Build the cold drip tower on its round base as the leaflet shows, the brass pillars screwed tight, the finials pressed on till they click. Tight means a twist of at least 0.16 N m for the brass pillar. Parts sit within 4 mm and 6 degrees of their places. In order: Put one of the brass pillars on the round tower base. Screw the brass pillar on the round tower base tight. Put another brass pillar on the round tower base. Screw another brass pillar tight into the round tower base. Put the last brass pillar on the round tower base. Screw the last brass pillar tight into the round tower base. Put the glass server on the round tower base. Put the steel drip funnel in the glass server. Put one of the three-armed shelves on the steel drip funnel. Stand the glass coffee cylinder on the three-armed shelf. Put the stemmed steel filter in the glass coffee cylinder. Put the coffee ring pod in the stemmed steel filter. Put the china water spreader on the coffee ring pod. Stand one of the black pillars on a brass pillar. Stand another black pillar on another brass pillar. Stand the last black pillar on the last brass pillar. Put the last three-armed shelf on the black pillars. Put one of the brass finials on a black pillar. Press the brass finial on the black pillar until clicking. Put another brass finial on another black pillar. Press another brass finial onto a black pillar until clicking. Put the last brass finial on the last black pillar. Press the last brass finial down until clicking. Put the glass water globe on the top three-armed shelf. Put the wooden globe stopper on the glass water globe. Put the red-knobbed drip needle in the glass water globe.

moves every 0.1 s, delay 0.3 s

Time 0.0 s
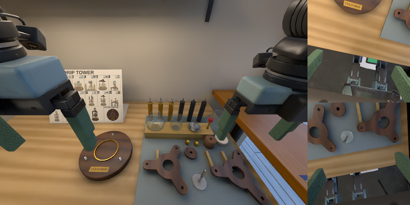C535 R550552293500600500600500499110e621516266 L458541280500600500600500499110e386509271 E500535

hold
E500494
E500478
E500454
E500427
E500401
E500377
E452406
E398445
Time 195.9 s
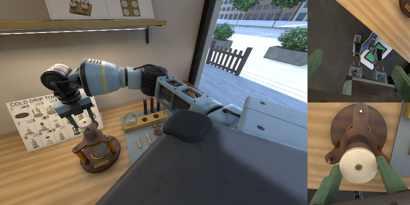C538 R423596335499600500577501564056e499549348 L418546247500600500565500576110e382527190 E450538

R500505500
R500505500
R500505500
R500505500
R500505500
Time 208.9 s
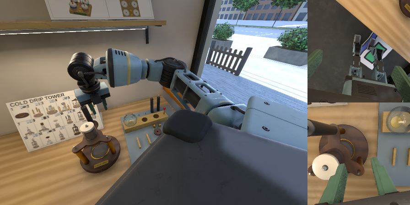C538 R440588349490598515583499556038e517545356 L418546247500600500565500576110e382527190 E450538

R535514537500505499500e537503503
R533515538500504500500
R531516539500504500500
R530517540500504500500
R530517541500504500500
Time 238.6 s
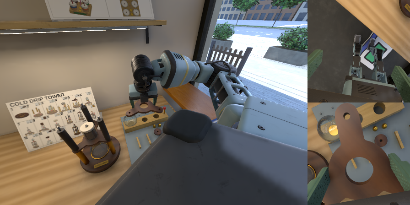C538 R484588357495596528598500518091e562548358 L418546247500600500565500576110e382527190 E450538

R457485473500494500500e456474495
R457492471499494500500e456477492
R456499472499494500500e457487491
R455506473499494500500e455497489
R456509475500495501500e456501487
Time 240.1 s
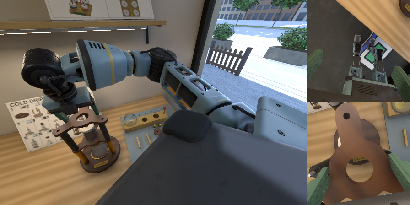C538 R431579328490597524592500538091e505535350 L418546247500600500565500576110e382527190 E450538

R496500503
R496500504
R496500504
R497501503
R497501503
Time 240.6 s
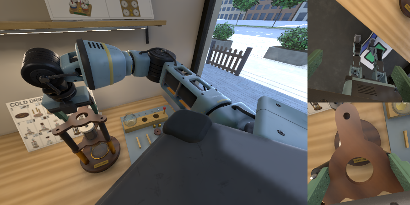C538 R429579329490597524592500538091e505535349 L418546247500600500565500576110e382527190 E450538

R496500504
R496500504
R496500503
R496500503500499500500
R496500504
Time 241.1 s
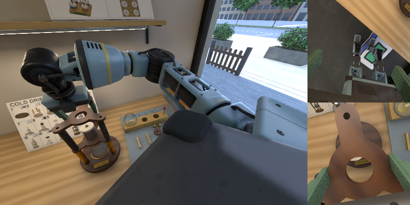C538 R427579332490597524592500538091e504536349 L418546247500600500565500576110e382527190 E450538

R496501504
R496501503
R497500503
R497500503
R496500504
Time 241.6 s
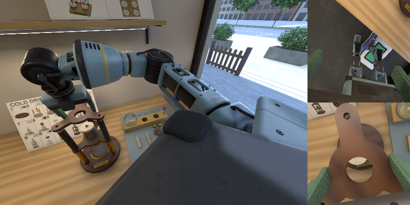C538 R425580334490597524592500539091e503536348 L418546247500600500565500576110e382527190 E450538

R496500504500500499500
R496500504
R496501503
R497501503
R498501503
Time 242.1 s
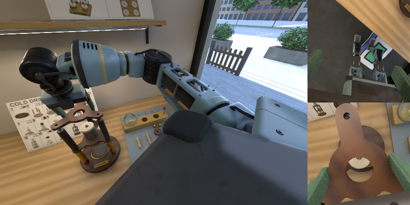C538 R423580336490597524592500539091e502536348 L418546247500600500565500576110e382527190 E450538

R499502501
R499504500
R500504500
R500505500
R500505500
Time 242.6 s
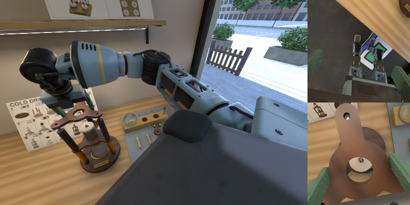C538 R422581337490597524592500539091e501537347 L418546247500600500565500576110e382527190 E450538

R500505500
R500505500
R500505500
R500505500
R500505500
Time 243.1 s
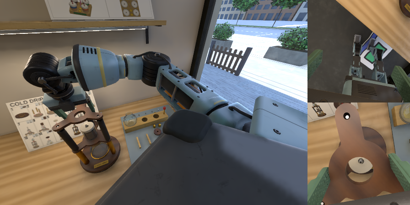C538 R422584337490597524592500539091e501538347 L418546247500600500565500576110e382527190 E450538

R500504500
R500503500
hold
hold
R500501501500500500514
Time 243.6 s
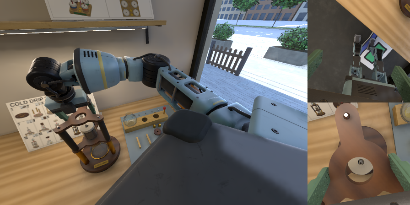C538 R422586337490597524592500539091e501539348 L418546247500600500565500576110e382527190 E450538

hold
hold
hold
R500498499
R500492499
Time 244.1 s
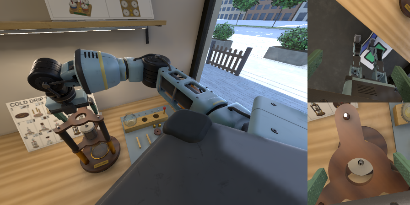C538 R422587337490597524592500539105e501540348 L418546247500600500565500576110e382527190 E450538

R501484500
R507476503
R514471507500501501500
R523475512501501501500
R531484516501501500460
R538495519501502500460
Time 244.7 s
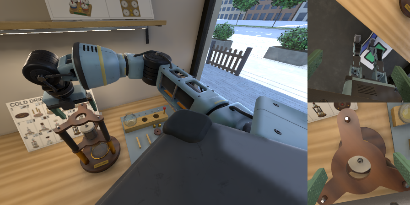C538 R423580337490597524592500539105e502536348 L418546247500600500565500576110e382527190 E450538

R542505521501503501460
R543516522501503500460
R542524521502502500465
R540531519502502500500
R537534517501503500500e541514506
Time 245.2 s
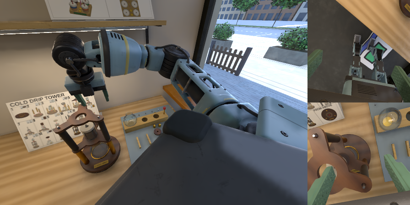C538 R441574346489596526593501536071e520535355 L418546247500600500565500576110e382527190 E450538

R535537516501503500500
R533539516502502500500
R532541515501502500500
R531541514501503501500
R530542514502503501500
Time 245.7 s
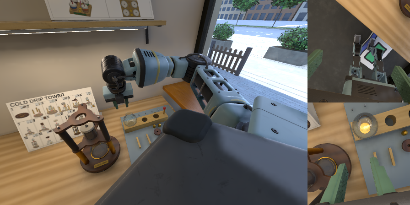C538 R462591357490595529595500531036e543543360 L417546247500600500565500576110e382527190 E450538

R529543513502502500500
R529543513501502500500
R528543513501502501500
R529543513502503501500
R529542513502503500500
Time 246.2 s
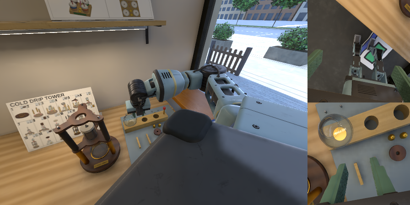C538 R479614365491594533596500527036e561553358 L417546247500600500565500576110e382527190 E450538

R528541512501502500500
R526538511501502500500
R520530509
R514520506
R507509503e502498500
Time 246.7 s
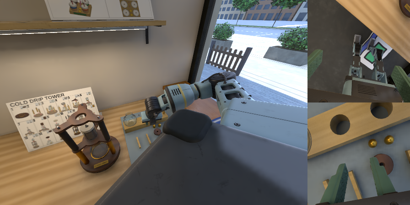C538 R495638371492593535597500523036e572559354 L417546247500600500565500576110e382527190 E450538

hold
hold
hold
R498502509500500500493
R496504518
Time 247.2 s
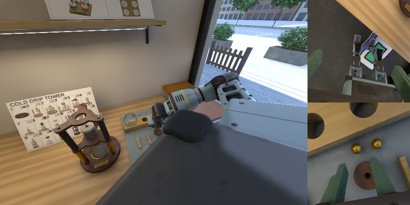C538 R503647374492593536598500522036e575559353 L418546247500600499565500576110e382527190 E450538

R495506518
R495508514501500501500
R498511508
R500514503
R500514500
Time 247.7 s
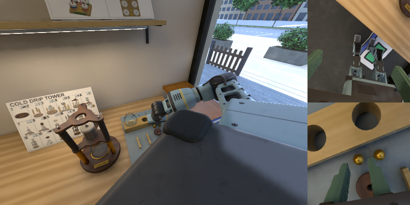C538 R501649380492593536598500522029e573560354 L418546247500600500565500576110e382527190 E450538

R500512500
R500508500
R500504500
hold
hold
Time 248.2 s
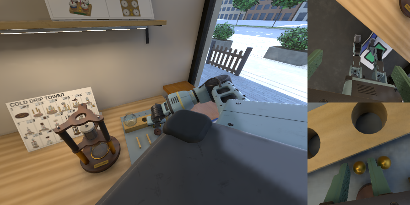C538 R501655382491593537598500522029e570563355 L418546247500600500565500576110e382527190 E450538

R500501500500500500482
hold
hold
hold
hold
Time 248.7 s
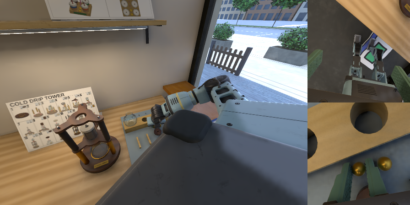C538 R501657382491593537598500522020e570563355 L418546247500600500565500576110e382527190 E450538

hold
R500492500
R500482500
R499474500
R499470499
R495463498500498499500
R488456497500496499500
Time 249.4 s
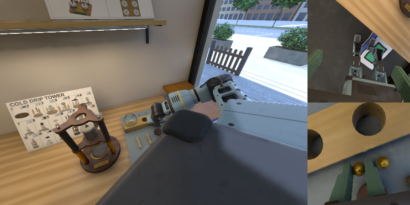C538 R501652382491592537598500522019e571562354 L418546247500600500565500576110e382527190 E450538

R480455494499495499500
R474457492500495500500e489488505
R470459491500494500500
R467461490500494500500
R464463490500494500500
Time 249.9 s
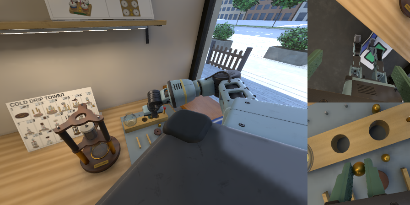C538 R494629380490593536596500528019e574556354 L418546247500600500565500576110e382527190 E450538

R463464490500494500500
R461465489500494500500
R460467488500494500500
R460469487500494500500
R459470487500494500500
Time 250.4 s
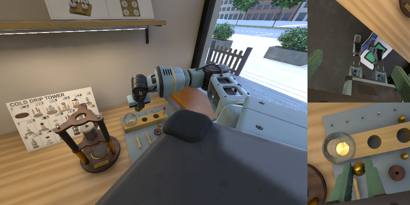C538 R475608375485593535592500538019e562551358 L418546247500600499565500576110e382527190 E450538

R458471488500494500500e460484500
R457472488500494500500
R456473487500494500500
R455475486500494501500
R454478486500494501500
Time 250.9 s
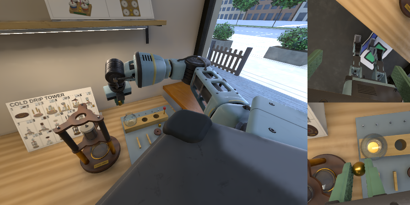C538 R452591368482593533587500549019e541544360 L418546247500600499565500576110e382527190 E450538

R454481486500494500500
R454486486500495500500
R456492486500496501500
R466497489501497501500
R478500493
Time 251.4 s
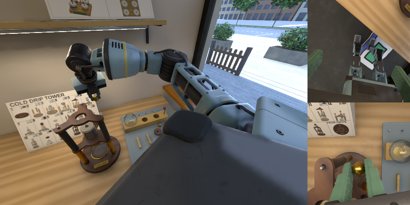C538 R426579360479593530581500558019e517538355 L418546247500600500565500576110e382527190 E450538

R489501497
hold
hold
hold
hold
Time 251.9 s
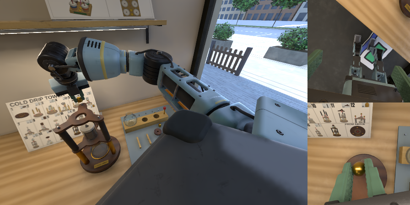C538 R413578356477593530579500561019e502537348 L418546247500600500565500576110e382527190 E450538

R501501499
R503502497
R504502497
R503502497
R502502498
R501503499
